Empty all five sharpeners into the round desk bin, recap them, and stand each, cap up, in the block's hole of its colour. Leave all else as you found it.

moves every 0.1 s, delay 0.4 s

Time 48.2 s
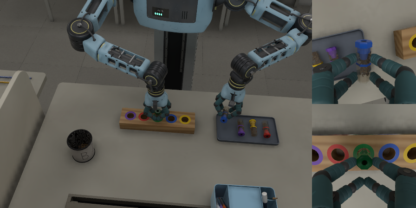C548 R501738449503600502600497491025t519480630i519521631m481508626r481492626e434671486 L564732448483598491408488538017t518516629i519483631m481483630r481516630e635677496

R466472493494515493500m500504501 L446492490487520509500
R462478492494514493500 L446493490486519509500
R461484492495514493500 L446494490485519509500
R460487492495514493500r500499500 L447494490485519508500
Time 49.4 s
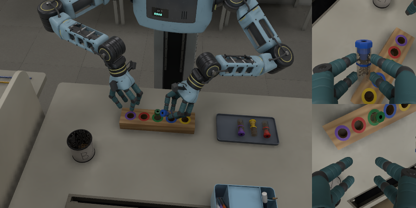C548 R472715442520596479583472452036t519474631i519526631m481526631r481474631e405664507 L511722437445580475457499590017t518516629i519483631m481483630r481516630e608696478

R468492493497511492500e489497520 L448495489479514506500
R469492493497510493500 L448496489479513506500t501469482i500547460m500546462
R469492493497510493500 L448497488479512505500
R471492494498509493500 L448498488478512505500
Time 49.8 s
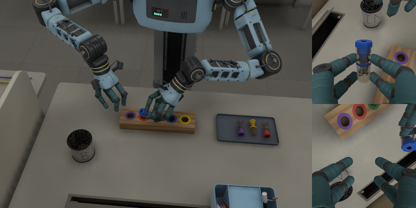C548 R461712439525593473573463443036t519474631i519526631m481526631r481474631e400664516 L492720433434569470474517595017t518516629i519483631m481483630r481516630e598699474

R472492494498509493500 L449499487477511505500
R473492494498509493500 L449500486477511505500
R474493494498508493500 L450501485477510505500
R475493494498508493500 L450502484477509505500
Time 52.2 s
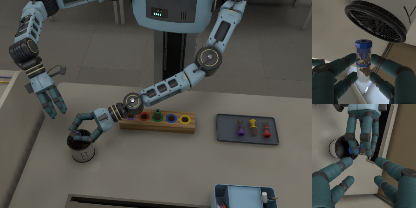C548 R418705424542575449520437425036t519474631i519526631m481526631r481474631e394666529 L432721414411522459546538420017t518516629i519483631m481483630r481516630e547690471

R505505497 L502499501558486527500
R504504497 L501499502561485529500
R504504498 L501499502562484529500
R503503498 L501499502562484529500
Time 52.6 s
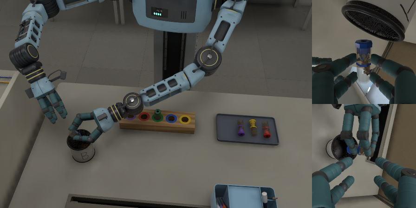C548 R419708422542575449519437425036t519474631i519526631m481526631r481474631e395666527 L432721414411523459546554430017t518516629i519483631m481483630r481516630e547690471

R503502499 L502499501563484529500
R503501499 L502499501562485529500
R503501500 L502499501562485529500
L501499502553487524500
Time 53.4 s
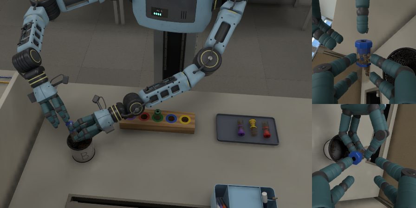C548 R420711420542575449519437425036t519474631i519526631m481526631r481474631e396667525 L432722414411522460492579561017t518516629i519483631m481483630r481516630e547692472

L502499502500500500500
hold
hold
hold
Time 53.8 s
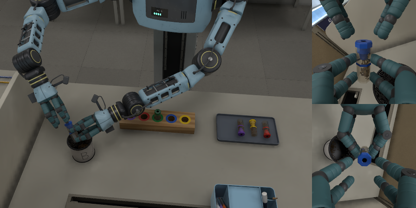C548 R420711420542575449519437425036t519474631i519526631m481526631r481474631e396667525 L432721414411522459481563575017t518516629i519483631m481483630r481516630e547692473

R502499501
R503499501 L504498503
hold
hold
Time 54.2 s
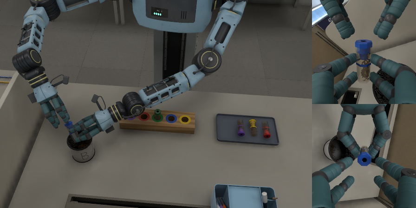C548 R420711420542575449519437425036t519474631i519526631m481526631r481474631e396667525 L432721414411522459481563575017t518516629i519483631m481483630r481516630e547692473

hold
hold
hold
hold
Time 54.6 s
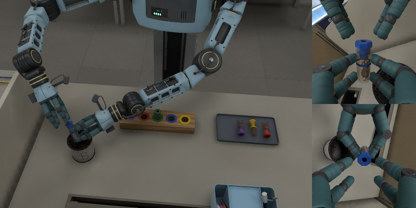C548 R421711420542575449519437425036t519474631i519526631m481526631r481474631e396667525 L433721414411522459481563575017t518516629i519483631m481483630r481516630e548693473

hold
hold
hold
hold
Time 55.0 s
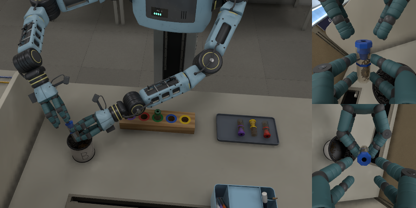C548 R421711420542575449519437425036t519474631i519526631m481526631r481474631e396667525 L433721414411522459481563575017t518516629i519483631m481483630r481516630e548693473

hold
R503503498500500499500
R505506495
R505508494
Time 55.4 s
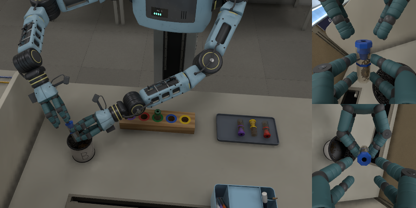C548 R421711420542575449519437425036t519474631i519526631m481526631r481474631e396667525 L433721414411522459481563575017t518516629i519483631m481483630r481516630e548693473

R505506495
R503504497
hold
hold
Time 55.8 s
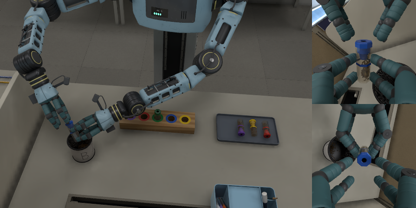C548 R421712419543574449519437425036t519474631i519526631m481526631r481474631e396668524 L433721414411522459481563575017t518516629i519483631m481483630r481516630e548693473

R502499501t499506500i500494500m500495500r500505500
Rt499512500i500488500m500489500r500512500
Rt500512500i500488500m500489500
R501499501t500504499i500494499m500495499r500506499
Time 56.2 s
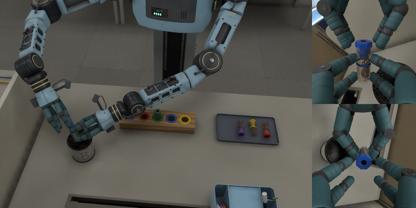C548 R422714418543574449519437425036t519474631i519526631m481526631r481474631e397669523 L433721414411522459481563575017t518516629i519483631m481483630r481516630e548693473

Rt500514493i500478490m500480491r500519491
Rt500527484i500460474m500465477r500535476
R501498501t500534478i500453463m500459467r500540467
R499496503i500454462m500469473r500531473
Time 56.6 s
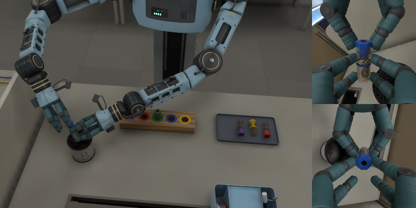C548 R422714418543574449519437425021t519482632i519519632m481517631r481484631e397669523 L433721414411522459481563575017t518516629i519483631m481483630r481516630e548693473

R497492506t500535478i500452460m500467472r500533472
R495487509t500534479
R492483511
R490479514
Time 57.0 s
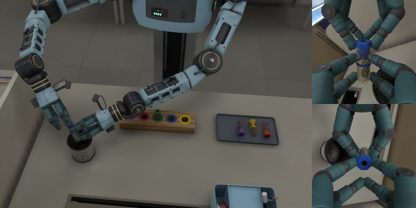C548 R422714418543574449519437425018t519483630i519518631m481505625r481496625e397669523 L433721414411522459481563575017t518516629i519483631m481483630r481516630e548693473

R489479516501501500500 L502499502497501499500
R489480519503506499500 L502499502480505491500
R489481521506511497500 L501499502460510482500
R491486521508515496500 L501498502444514475500
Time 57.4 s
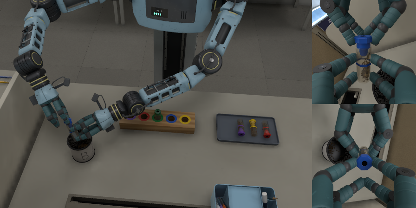C548 R420710420543574448518437425018t518484630i519518631m481505625r481496625e395667526 L433721414411522459481563575017t518516629i519483631m481483630r481516630e548693473

R493490519508517496500 L502498501438516471500
R495494516508518496500 L502499501437516470500
R496496514508519496500 L502499501436516471500
R497498514508519496500 L501499502436516471500
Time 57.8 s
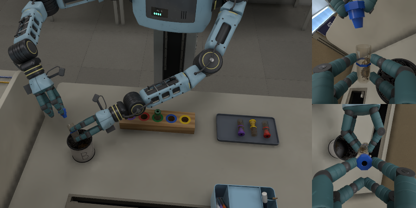C548 R416704426540575448511440421018t518484630i519518631m481505625r481496625e393664532 L433721414411522459495582556017t518516629i519483631m481483630r481516630e548692472

R497498514508519496500 L501499502436516471500
R497498514507518496500 L501499502437516471500
R497498513506517496500 L502499501440515472500
R498498509504512498500 L502499501457511480500
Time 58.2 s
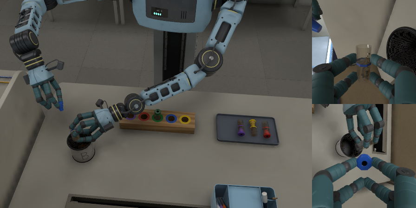C548 R413702431533579447491447416018t518484630i519518631m481505625r481496625e392662537 L433721414411522459530594485017t518516629i519483631m481483630r481516630e548691471

R500499505502507499500
L501499501491502496500
hold
hold
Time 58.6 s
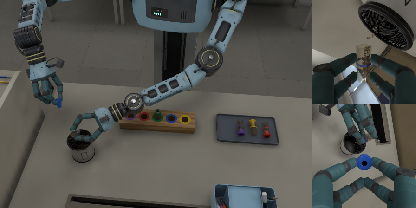C548 R412702436526581448471455416018t518484630i519518631m481505625r481496625e391661541 L433721414411522460546547425017t518516629i519483631m481483630r481516630e548690470

R501499501
hold
hold
hold
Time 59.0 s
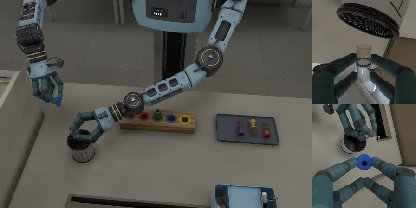C548 R412702436524582448468456416018t518484630i519518631m481505625r481496625e391661541 L433721414411522460546533418017t518516629i519483631m481483630r481516630e548690470

Rt500533480i500452459
hold
L501499500
hold
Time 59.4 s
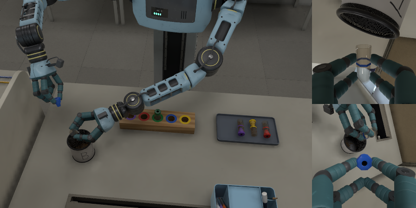C548 R412702436524582448468456416018t518484630i519518631m481505625r481496625e391661541 L433721414411522459546533418017t518516629i519483631m481483630r481516630e548690470

hold
hold
hold
hold
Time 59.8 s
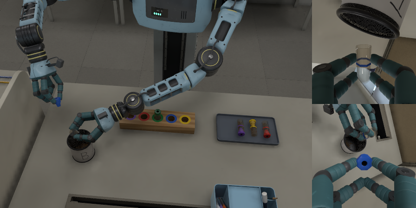C548 R412702436524582448468456416018t518484630i519518631m481505625r481496625e391661541 L433721414411522459546533418017t518516629i519483631m481483630r481516630e548690471

hold
hold
hold
L502499501504499502500
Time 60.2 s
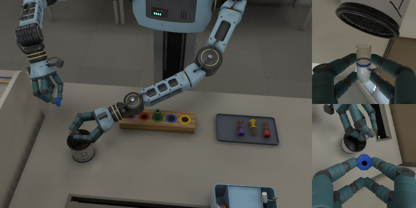C548 R412702436524582448468456416018t518484630i519518631m481505625r481496625e391661541 L433721414411522459546533418017t518516629i519483631m481483630r481516630e548690471

R503499500i500451458 L502499501521495510500
R505499498 L502499501540490519500
R508499494 L501499501555486525500
R510499491 L501499501561484528500
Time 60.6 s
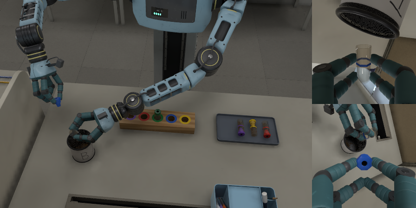C548 R412702436524582448468456416018t518484630i519518631m481505625r481496625e391661541 L433721414411522459546534418017t518516629i519483631m481483630r481516630e548690471

R512500488 L501499501563484529500
R512502487 L502499501564484530500
R513504485e503499482 L502499501564484530500
R513507485e504500482 L502499502564484530500
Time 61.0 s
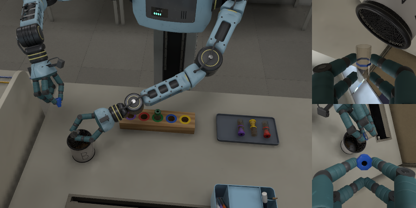C548 R413702435524582448468456416018t518484630i519518631m481505625r481496625e392662539 L433721414411522459543574448017t518516629i519483631m481483630r481516630e548690471

R512509485 L502499502563484529500
R511512487 L501499502560485528500
R510513488 L501499502543489520500
R508513490 L501499502
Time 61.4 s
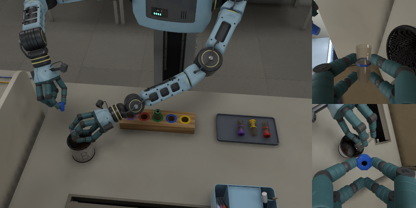C548 R417703430524582448468456416018t518484630i519518631m481505625r481496625e393662534 L433721414411522459515597521017t518516629i519483631m481483630r481516630e548692472

R507513491
R504512493
R503510494
R502508496
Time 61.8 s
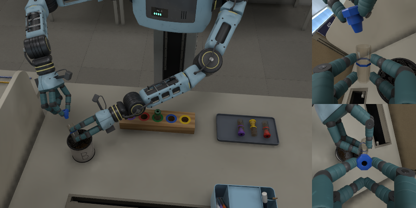C548 R420707425524582448468456416018t518484630i519518631m481505625r481496625e394663529 L433722414411522459483566573017t518516629i519483631m481483630r481516630e547693473

R502505497499497502500
R503503497498494505500
R504500497496488508500
R504499497495484510500
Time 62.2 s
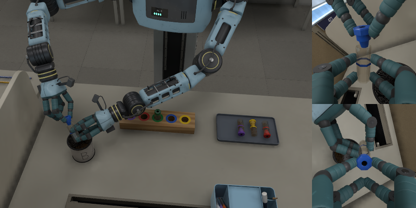C548 R421711422524582448468456416018t518484630i519518631m481505625r481496625e395665527 L433721414411522459481563575017t518516629i519483631m481483630r481516630e547693473

R504497497495482512500t500533481i500451457
R504497497494481512500
R503497497494480510500
R502499497493479506500
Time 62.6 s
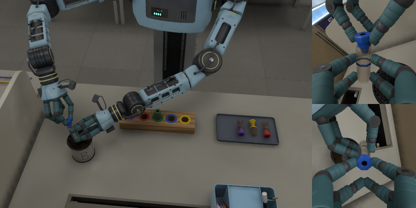C548 R422713421524582448478452415018t518484630i519518631m481505625r481496625e395665525 L433721414411522459481563575017t518516629i519483631m481483630r481516630e547693473

R501500497493480502500
R500502496493482498500
R500504496494486494500
R501505496495489492500
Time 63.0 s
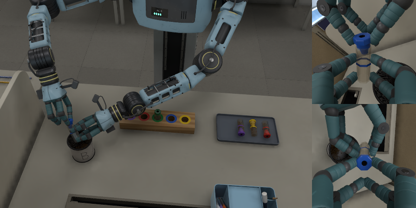C548 R422712420526581448506445417018t518483630i519518631m481505625r481496625e396666524 L433721414411522459481563575017t518516629i519483631m481483630r481516630e548693473

R501504497
R501502499498497497500
hold
hold
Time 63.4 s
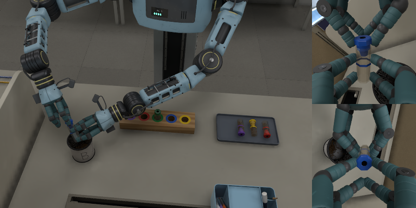C548 R422713418538577448517439423018t518483630i519517631m481505625r481496625e397668523 L433721414411522459481563575017t518516629i519483631m481483630r481516630e548693473

hold
hold
hold
hold
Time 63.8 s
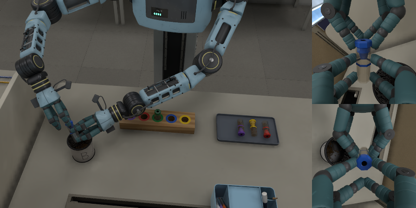C548 R422714418543574448518437425018t518483630i519517631m481505625r481496625e397669523 L433721414411522459481563575017t518516629i519483631m481483630r481516630e548693473

hold
hold
hold
hold
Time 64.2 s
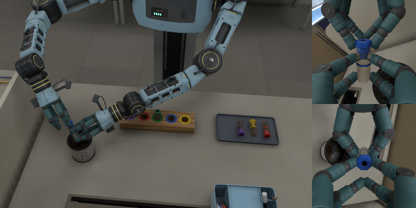C548 R422714418543574448518437425018t518483630i519518631m481505625r481496625e397669523 L433721414411522459481563575017t518516629i519483631m481483630r481516630e547693473

Rt500533482i500451456
hold
hold
R502499501t500523490i500463476m500476484r500523484
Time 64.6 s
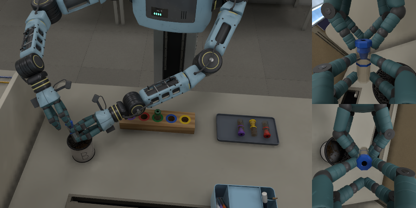C548 R422714418543574448518437425018t518483630i519518631m481505625r481496625e397669523 L433721414411522459481563575017t518516629i519483631m481483630r481516630e547693473

Rt500506498i500490497m500494497r500506497
Rt500499500i500502500m500501500r500499500
Rt500497500i500504500m500503500r500497500
Rt500495500i500506500m500508501r500492501
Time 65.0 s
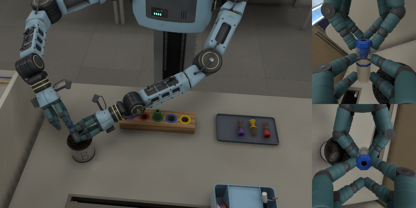C548 R422714418543574448518437425018t518483630i519517631m481505625r481496625e397669523 L433721414411522459481563575017t518516629i519483631m481483630r481516630e547693473

Rt500494500i500506500m500511503r500488503
Ri500504500m500513504r500487504
Rt500498500m500511503r500489503
R500497502m500508502r500492502
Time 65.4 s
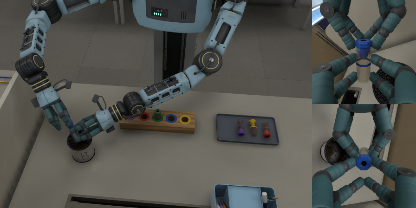C548 R422714418543574448518437425024t518480631i519520631m481508626r481493626e397669523 L433721414411522459481563575017t518516629i519483631m481483630r481516630e547693473

R497492505
R495488507m500503501r500497501
R496489507r500498501
R498493505
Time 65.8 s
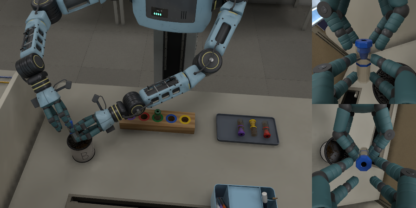C548 R422714418543574448518437425034t518475631i519525631m481521630r481480630e397669523 L433721414411522459481563575017t518516629i519483631m481483630r481516630e547693473

hold
hold
R501499501t500501500i500498500m500498500r500502500
Rt500511500i500488500m500489500r500511500
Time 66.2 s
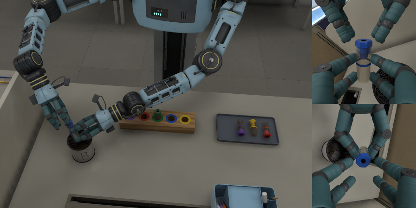C548 R421711419543574448518437425034t518475631i519525631m481524631r481476631e396668525 L433721414411522459481563575017t518516629i519483631m481483630r481516630e547693473

Rr500511500
Rt500504500i500497500m500497500r500503500
Rt500511496i500482493m500482493r500519493
Rt500502500i500496499m500496499r500504499
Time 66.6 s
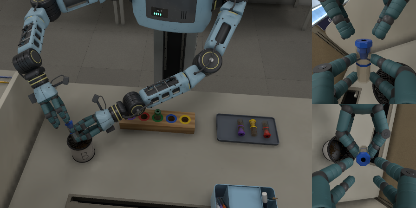C548 R420711420543574448518437425032t518476631i519524631m481524631r481476631e396668525 L433721414411522459481563575017t518516629i519483631m481483630r481516630e547693473

Rt500515494i500477489m500478489r500522489
Rt500496502i500505503m500505503r500495503
Rt500503499i500495498m500494498r500506498
R504503498t500495503i500509505m500507504r500493504 L501498503
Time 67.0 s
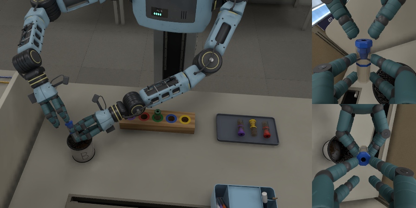C548 R420711420543574448518437425007t518487629i519511629m481511629r481490629e396668525 L433721414411522459481563575017t518516629i519483631m481483630r481516630e547693473

R508510493i500507503 L501497503
R509513492i500507503r500494502 L500495504
R509512492m500503501 L498492506
R508510494i500506502e504501490 L496489508
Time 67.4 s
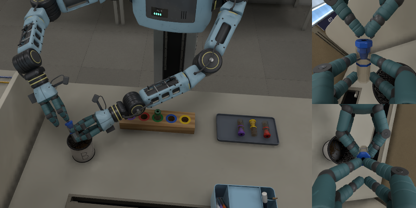C548 R420711420543574448518437425000t518490629i519506628m481507628r481493629e396668525 L433721414411522459481563575017t518516629i519483631m481483630r481516630e547693473

Rt501496502i500507503
R504504499500500501500i500507503 L495490508
R500498503t501495503i500508503 L497494506
R499495505t500494503i500509504 L498495505
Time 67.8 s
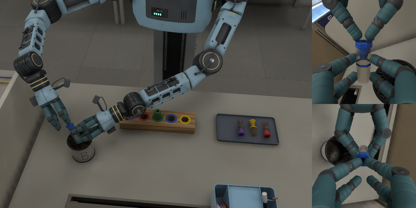C548 R422713418544574448518437425003t518489630i519509629m481513631r481487631e397669523 L434722413412524458482563575017t518516629i519483631m481483630r481516630e548694473

R499494505t500490503i500512504m500503500r500497500 L499496504
R499495505t500479502i500514500m500513500r500487500
Rt500477501i500510499
Rt500491499i500506498
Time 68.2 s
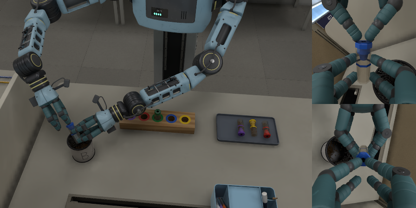C548 R421712419544574449519437425006t519490630i519512630m481513631r481487631e396668524 L433722414412523459482563575017t518516629i519483631m481483630r481516630e548694473

Rt500501499i500502499
R501498501t500506499
hold
hold
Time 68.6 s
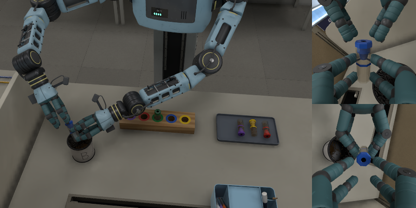C548 R421711420543574449519437425040t519469632i519525632m481523631r481477631e396668525 L433721414411522459481563575017t518516629i519483631m481483630r481516630e548694473

hold
hold
hold
hold
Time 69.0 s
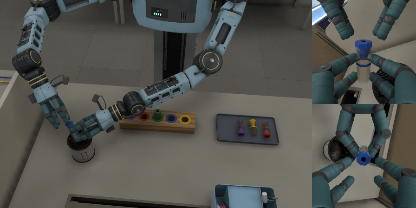C548 R420711420543574449519437425036t519474631i519526631m481526631r481474631e396668525 L433721414411522459481563575017t518516629i519483631m481483630r481516630e548694473

hold
hold
hold
R503503498
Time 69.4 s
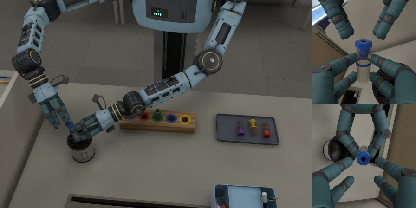C548 R420711420543574449519437425036t519474631i519526631m481526631r481474631e396668525 L433721414411522459481563575017t518516629i519483631m481483630r481516630e548694473

R505507496
R506509495
R505507496
R504504498
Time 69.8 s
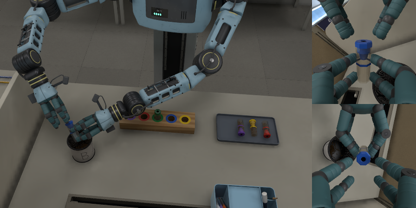C548 R420711420543574449519437425036t519474631i519526631m481526631r481474631e396668525 L433721414411522459481563575017t518516629i519483631m481483630r481516630e548694473

hold
hold
Rt500506500i500494500m500494500r500506500
Rt500512500i500488500m500488500r500512500
